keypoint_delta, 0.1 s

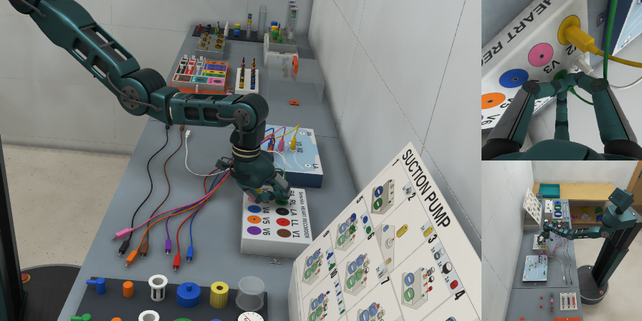R 143 639 1018, 59 76 29, 66 -66 36, 2, tips 0 2 147, 12 7 152, -11 6 152. Base. Camera 705, 4 48 88, 100 -9 0

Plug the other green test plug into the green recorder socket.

R502503500494505498503497503t500505496i478487485m522487485 B500500500
